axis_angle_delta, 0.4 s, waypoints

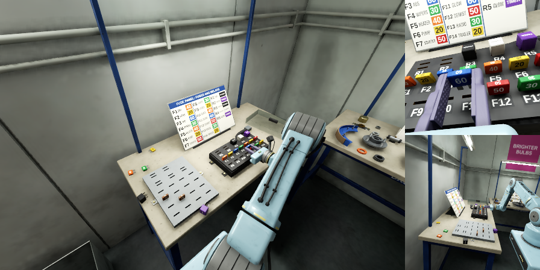R 386 -496 89, 100 0 -8, 0 -100 0, 28. Base. Head -38 38. Camera 7 131 712, 61 -49 -62, -62 -78 0

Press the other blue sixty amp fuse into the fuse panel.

position: 0.3 -0.1 -2.0; gripper: 0.0
base: 0.0 0.0 0.0
